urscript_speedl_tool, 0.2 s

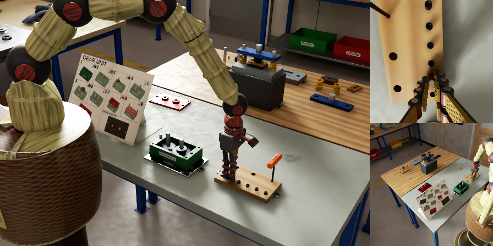R 165 939 1269, 0 100 0, -59 0 -81, 9. Base. Camera 981, 0 50 87, 100 0 0

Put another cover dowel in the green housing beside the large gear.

speedl(in_tool([0.000, 0.000, -0.064, 0.00, 0.00, 0.00]), a=5)
rq_move(255)
set_base([0.000, 0.000, 0.00])
